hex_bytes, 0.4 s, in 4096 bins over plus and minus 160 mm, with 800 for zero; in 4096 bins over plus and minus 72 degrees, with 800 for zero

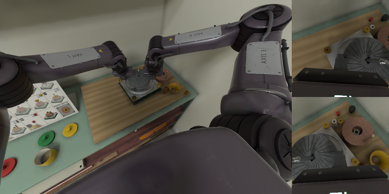R 40 460 494, -1 87 49, 100 0 2, 0. L -132 459 491, -1 87 49, 100 1 1, 0. Base. Head -25 54. Camera 1438, 0 82 57, 100 0 0

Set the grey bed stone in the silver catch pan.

7EC80281D800800800FE37F280081D800800800FFE800800800800800
